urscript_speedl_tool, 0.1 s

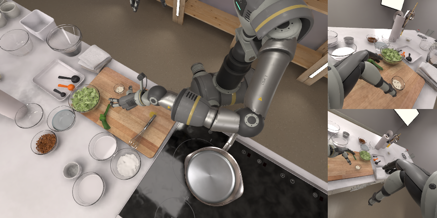R -48 419 555, 0 100 0, -98 0 -20, 81, tips 13 -10 103, 18 89 104, 3 90 105, -11 90 102, -24 88 86. L -182 680 364, -44 61 66, 79 -8 61, 81, tips 13 11 103, 20 -89 104, 5 -89 105, -8 -33 56, -18 -33 50. Camera 788, 0 92 40, 100 0 0

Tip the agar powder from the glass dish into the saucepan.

speedl(in_tool([0.000, 0.000, 0.000, 0.00, 0.00, 0.00]), a=5) # right
rq_move(0) # right
set_thumb([0.000, 0.000, 0.000]) # right
set_index([0.000, 0.000, 0.000]) # right
set_middle([0.000, 0.000, 0.000]) # right
set_ring([0.000, 0.000, 0.000]) # right
set_little([0.000, 0.000, 0.000]) # right
speedl(in_tool([0.017, 0.015, 0.055, -0.07, -0.04, 0.17]), a=5) # left
rq_move(0) # left
set_thumb([0.000, 0.000, 0.000]) # left
set_index([0.000, 0.000, 0.000]) # left
set_middle([0.000, 0.000, 0.000]) # left
set_ring([0.000, 0.000, 0.000]) # left
set_little([0.000, 0.000, 0.000]) # left
